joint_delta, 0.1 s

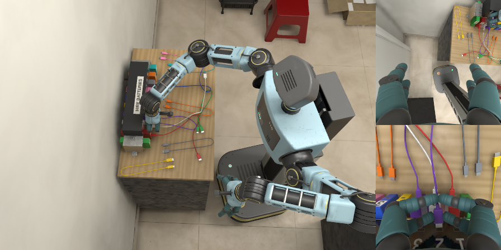R joints 66 41 -75 81 72 -86 -36, 537 -227 884, 0 0 -100, 27 96 0, 0, tips 19 -6 109, 19 7 109, -19 14 110, -19 -14 109. L joints 24 140 0 140 -35 53 -71, 344 228 1154, 29 -21 -93, -21 -97 15, 112, tips 19 66 131, 19 -66 131, -19 -66 131, -19 66 131. Torso joints 728. Base. Camera 522 477 2435, -8 -39 -92, -97 22 -1

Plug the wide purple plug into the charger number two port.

R490500500480503513480500t500501500i500499500m500496498r500503498 B500500500
